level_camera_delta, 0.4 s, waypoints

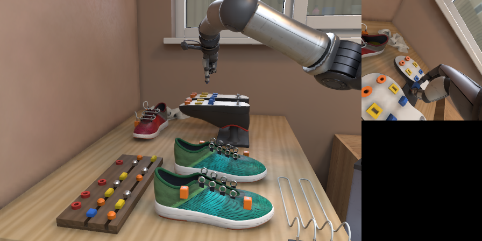R 100 150 1118, 1 100 0, 20 0 98, 5, tips 13 27 104, 13 51 104, 6 38 52, -8 36 47. Base. Camera 382, 0 27 96, 100 0 0

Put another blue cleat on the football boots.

R536536570501500500495t501509497i501491497m500500500r500500500 B500500500
